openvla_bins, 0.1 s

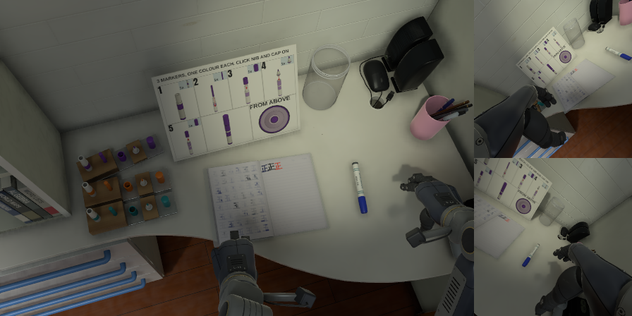R 377 114 962, -1 39 92, -11 -92 39, 96, tips 15 -12 123, 21 106 124, 4 106 125, -13 107 122, -28 104 102. L 10 214 889, -1 39 92, 11 92 -39, 60, tips 15 -9 124, 24 -83 125, 6 -85 125, -10 -40 66, -21 -39 60. Base. Camera 1132, 1 -39 -92

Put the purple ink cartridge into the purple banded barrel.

128 128 128 128 128 128 255 128 128 128 128 128 128 128 128 128 128 128 128 128 128 128 128 128 128 128 128 128 102 128 127 128 128 131 128 128 131 128 128 128 128 128 128 128 128 128 128
